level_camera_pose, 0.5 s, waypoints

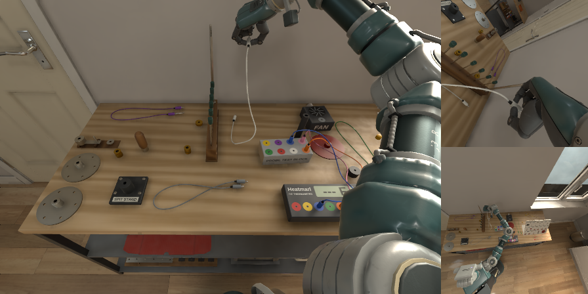R 84 262 641, 6 91 41, -99 0 14, 1, tips 17 35 106, 18 56 108, 6 45 63, -10 43 56, -22 42 51. Base. Camera 599, 0 76 65, 100 0 0
R521566410506591541401500514001t500500500i500500500m500500500r500500500l500500500 B500500500

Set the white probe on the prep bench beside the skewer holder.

R520546411504589546401500510000t501507497i501492496r501500500
